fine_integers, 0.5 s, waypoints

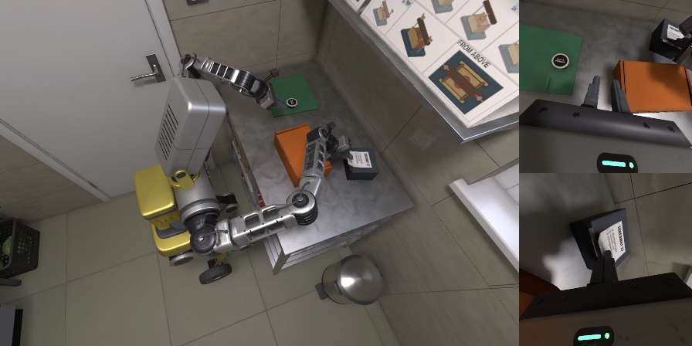R 666 -88 95, 71 -29 -64, 60 -24 76, 0. L 491 203 178, 70 -16 -70, -22 -98 0, 20. Base. Camera 129 -431 933, 18 43 -88, 93 -38 0
66602,-8818,9458,19487,13100,6080,0,49136,20321,17757,28046,-3103,11749,2039,0,0,0

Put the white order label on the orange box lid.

66548,-8754,12472,19547,12988,6032,0,49154,20299,17718,28071,-3044,11877,2039,-11,6,6
